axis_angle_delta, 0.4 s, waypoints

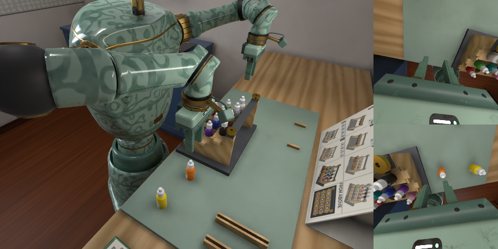R 425 -171 956, 0 0 -100, 0 -100 0, 36. L 429 245 987, 0 0 -100, 1 -100 0, 36. Base. Camera 621 -536 1347, -40 67 -63, 85 53 2

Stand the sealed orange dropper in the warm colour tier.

right position: 0.5 -2.3 -2.8; rotation: -0.99 -0.16 -0.06 0.4
left position: 0.0 0.0 0.0; rotation: 0.98 0.17 0.08 0.1
base: 0.0 0.0 0.0
